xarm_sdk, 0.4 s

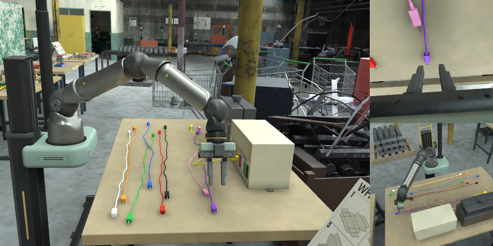R 607 -454 82, 0 -39 -92, 100 2 0, 28. Base. Camera 408 -1395 533, 9 96 -27, 100 -9 3
arm.set_servo_cartesian([606.7, -454.1, 81.9, -179.8, 22.8, 91.0])
arm.set_gripper_position(214)
base.move(0.0, 0.0, 0.0)

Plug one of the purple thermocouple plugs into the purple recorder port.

arm.set_servo_cartesian([596.3, -479.8, 68.0, -179.9, 22.8, 87.7])
base.move(0.0, 0.1, 0.0)
